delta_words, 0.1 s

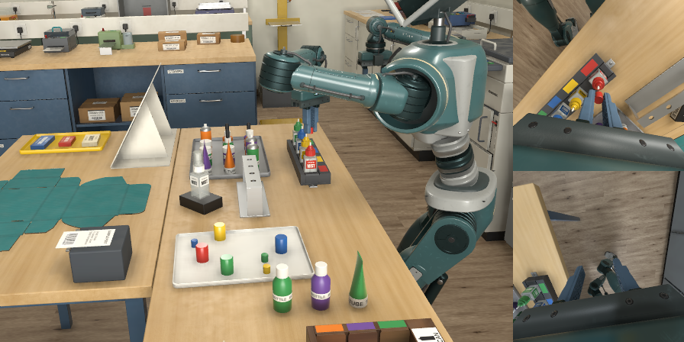R 409 459 2023, 0 100 0, 99 0 15, 52. L 146 488 1603, 0 100 0, -79 0 -61, 15. Base. Camera 650, -1 36 93, 100 2 0

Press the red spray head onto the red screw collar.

R right 0 L down 6 close 15 B500500500
